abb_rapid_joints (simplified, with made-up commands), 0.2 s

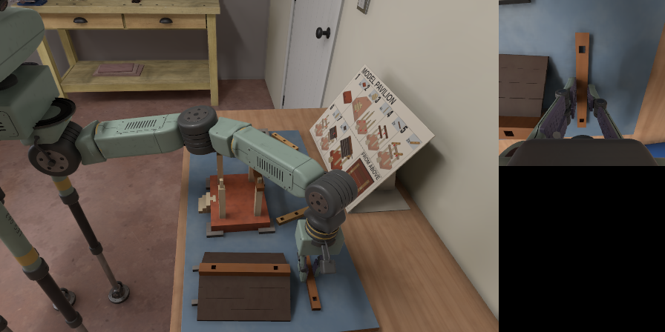R joints 0 100 90 55 82 96 38, 814 -308 37, 0 0 -100, 100 -6 0, 17. Torso joints 601. Base. Camera 614 -676 670, 11 76 -65, 99 -11 3
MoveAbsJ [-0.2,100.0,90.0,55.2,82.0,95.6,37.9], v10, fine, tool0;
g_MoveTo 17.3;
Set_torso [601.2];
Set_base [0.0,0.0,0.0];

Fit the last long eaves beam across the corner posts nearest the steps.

MoveAbsJ [-0.2,100.2,89.9,55.0,81.9,95.9,38.0], v20, fine, tool0;
g_MoveTo 0.0;
Set_base [0.1,0.0,0.0];
